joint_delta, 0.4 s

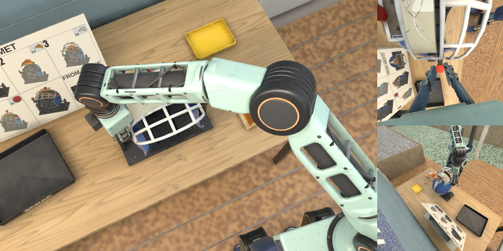R joints -27 54 36 69 -31 66 -49, 460 448 1001, 0 0 -100, -92 -39 0, 24. Torso joints 434. Base. Camera 115 367 1976, 30 -9 -95, -29 -96 0

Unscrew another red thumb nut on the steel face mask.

R535522574502434518186515 B500500500
